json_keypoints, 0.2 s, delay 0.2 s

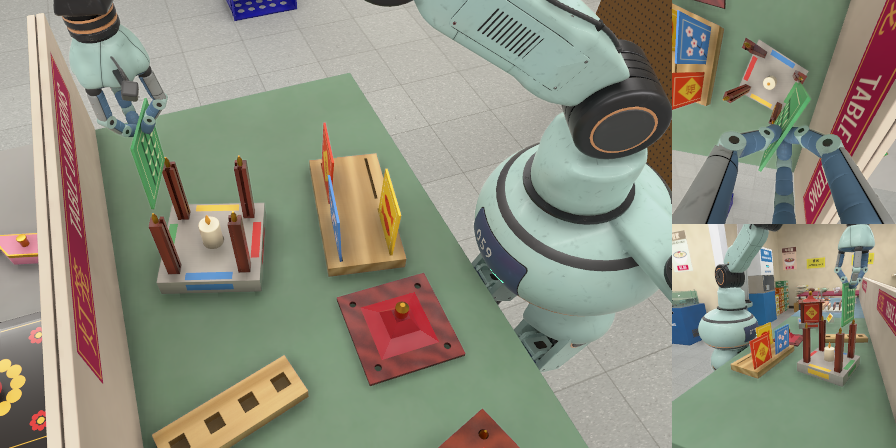R 592 -228 1107, -5 2 -100, 95 -31 -5, 1, tips 0 -11 146, 5 4 145, -7 4 145. Base. Camera 540 428 1630, -22 -58 -78, -94 35 1
{"arm": {"points": [598.0, -229.9, 1226.5, 582.0, -224.4, 1107.2, 602.3, -231.1, 1106.1], "thumb": [0.0, -11.4, 146.5], "index": [5.1, 4.1, 145.5], "middle": [-7.0, 4.4, 145.1]}, "base": [0.0, 0.0, 0.000]}

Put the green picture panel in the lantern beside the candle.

{"arm": {"points": [601.8, -230.3, 1207.7, 585.0, -224.4, 1088.6, 603.9, -230.8, 1087.3], "thumb": [0.0, -3.2, 142.6], "index": [-2.7, -1.7, 139.8], "middle": [1.0, -0.7, 140.2]}, "base": [-0.2, 0.1, 0.000]}
